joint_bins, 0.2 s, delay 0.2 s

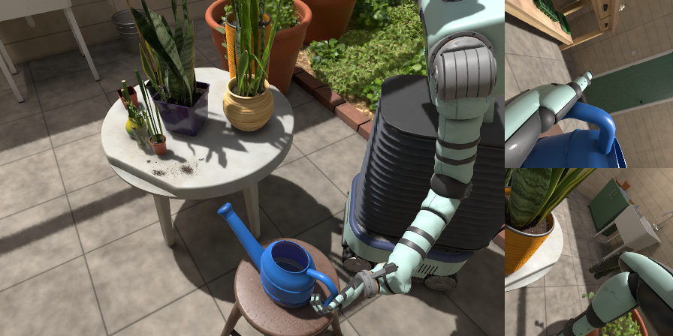R joints 61 100 -14 105 116 -92 58, 561 -394 960, 0 0 -100, 100 0 0, 81, tips 13 -10 103, 18 89 104, 3 90 105. L joints 3 1 58 78 153 -47 2, 339 577 589, 94 -9 34, -21 -92 34, 0, tips 54 -80 67, 19 -65 87, 4 -68 93. Torso joints 83. Camera 385 978 1366, 18 -67 -72, -97 -25 -1

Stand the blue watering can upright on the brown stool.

128 128 128 128 128 128 128 255 128 128 128 128 128 128 128 128 128 128 128 138 126 122 117 140 0 128 128 128 128 128 128 128 128 128 128
